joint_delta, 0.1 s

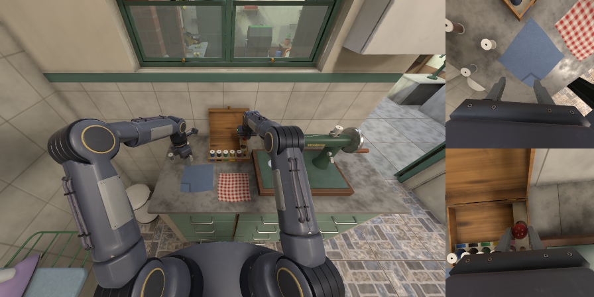R joints -12 64 -18 50 -8 46 9, 733 -167 111, 37 -1 -93, -3 -100 0, 34. L joints -2 42 7 83 -28 62 -30, 542 172 143, -1 0 -100, -80 -60 1, 60. Torso joints 585. Base. Camera 55 -3 740, 69 -3 -73, -4 -100 0

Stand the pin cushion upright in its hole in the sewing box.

R509516502486501493496466 B500500500
